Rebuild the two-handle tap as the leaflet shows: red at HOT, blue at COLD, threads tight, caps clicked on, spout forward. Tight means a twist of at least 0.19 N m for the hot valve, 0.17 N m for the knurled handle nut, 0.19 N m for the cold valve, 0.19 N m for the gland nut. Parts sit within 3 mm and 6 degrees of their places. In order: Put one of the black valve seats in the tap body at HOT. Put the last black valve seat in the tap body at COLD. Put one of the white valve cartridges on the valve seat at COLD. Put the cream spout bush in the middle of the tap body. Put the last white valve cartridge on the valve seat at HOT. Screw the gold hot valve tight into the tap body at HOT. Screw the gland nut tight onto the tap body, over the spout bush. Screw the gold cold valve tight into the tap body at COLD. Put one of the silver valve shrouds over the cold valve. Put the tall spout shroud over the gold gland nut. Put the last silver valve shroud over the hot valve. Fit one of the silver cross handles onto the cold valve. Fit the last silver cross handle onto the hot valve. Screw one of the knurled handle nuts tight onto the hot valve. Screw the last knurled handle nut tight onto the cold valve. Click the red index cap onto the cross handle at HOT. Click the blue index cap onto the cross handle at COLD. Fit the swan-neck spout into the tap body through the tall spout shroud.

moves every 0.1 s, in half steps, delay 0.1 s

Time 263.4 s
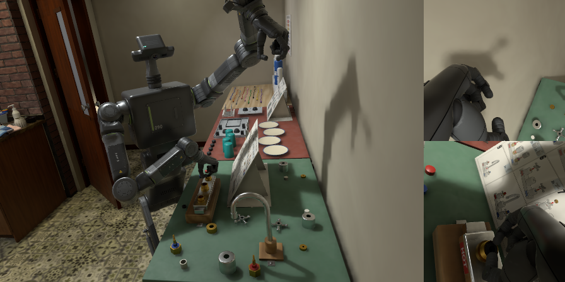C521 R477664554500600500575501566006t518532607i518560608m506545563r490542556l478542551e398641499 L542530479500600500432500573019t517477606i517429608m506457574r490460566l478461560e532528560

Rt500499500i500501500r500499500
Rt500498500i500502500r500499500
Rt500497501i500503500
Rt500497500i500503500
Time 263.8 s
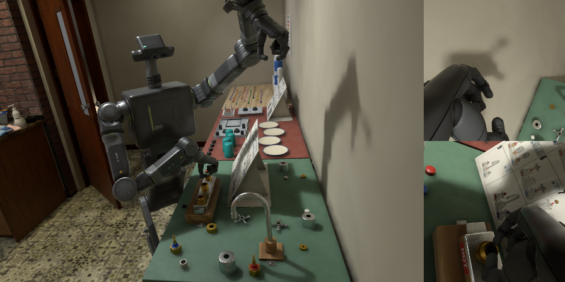C521 R477664555500600500575501566009t518530607i518562608m506545563r490542556l478542551e398641499 L542530479500600500432500573019t517477606i517429608m506457574r490460566l478461560e532528560

Rt500493501i499508500m500499503r500499502l500499502
Ri499507499m500498507r500499504l500499503
Rt499497499m500498507l501498506
Rm500500507r500500506l500499504
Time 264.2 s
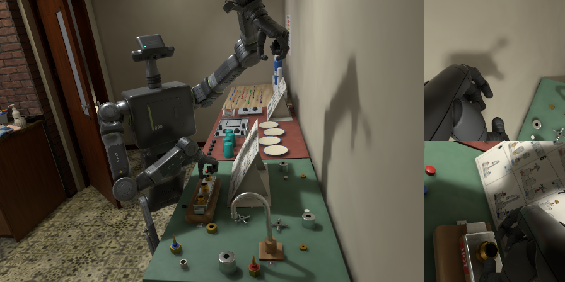C521 R477664555500600500575501566017t518523608i518569608m506543567r490541559l478541553e398641499 L542530479500600500432500573019t517477606i517429608m506457574r490460566l478461560e532528560

R497496500m500500505l500500503
R497486500r500500504l500500502
R497478500m500500502
R497476500r500500502
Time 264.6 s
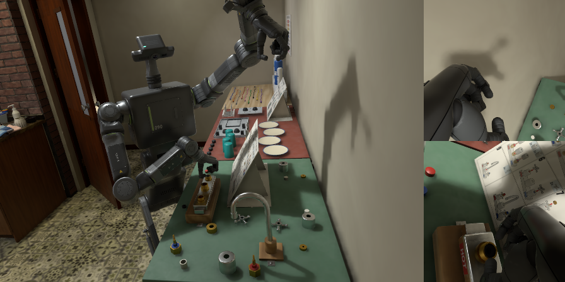C521 R477662555500600500575500566017t517524607i517570607m506543574r490540565l478540558e399640498 L542530479500600500432500573019t517477606i517429608m506457574r490460566l478461560e532528560

R497482500l500500501
R499490502
hold
R497498500l501499501
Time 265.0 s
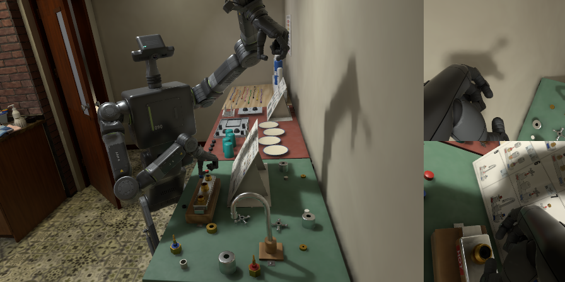C521 R477660555500600500575500566017t517524607i517570607m506543574r490540566l478540559e400640498 L542530479500600500432500573019t517477606i517429608m506457574r490460566l478461560e532528560

hold
Ri499501501
Rt501496507i498506509
Rt501485515i497519516
Rt500473516i498529514
Rt500470509i500524507
